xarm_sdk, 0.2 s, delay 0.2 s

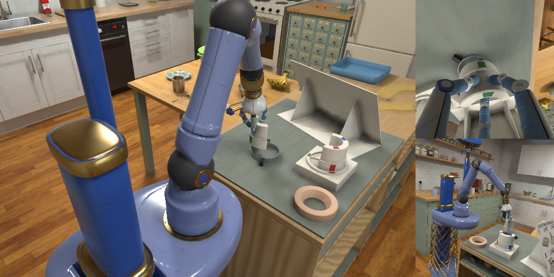R 489 132 144, 26 7 -96, 75 61 25, 22, tips 0 -20 146, 16 8 145, -17 9 147. Base. Camera -309 -431 716, 59 60 -55, 71 -71 -1
arm.set_servo_cartesian([489.5, 131.7, 143.6, 165.4, 6.3, 127.2])
arm.set_gripper_position(134)
arm.move_thumb(0.0, -20.4, 145.7)
arm.move_index(16.0, 7.8, 145.1)
arm.move_middle(-16.9, 9.4, 146.8)
base.move(0.0, 0.0, 0.0)

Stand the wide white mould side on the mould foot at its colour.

arm.set_servo_cartesian([537.1, 47.4, 172.4, 165.5, 5.9, 92.4])
arm.set_gripper_position(45)
arm.move_thumb(0.0, -11.7, 141.9)
arm.move_index(6.0, 6.6, 140.9)
arm.move_middle(-2.2, 0.2, 138.5)
base.move(0.0, -0.1, 0.0)
